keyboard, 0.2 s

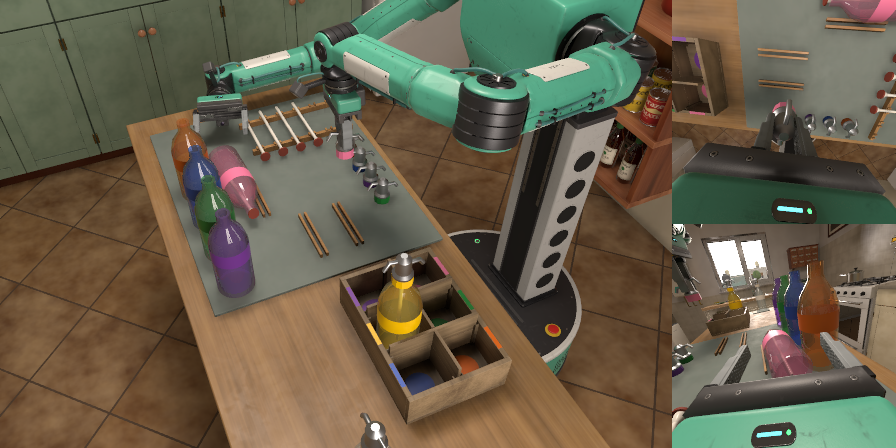R -293 940 1249, 14 1 -99, -99 -1 -14, 104. L 5 823 1060, 5 100 -8, -29 9 95, 27. Base. Camera 1055, -1 71 70, 100 2 0

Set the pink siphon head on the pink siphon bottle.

R> d7 r7 s1 i5 j2 x5 L> x10
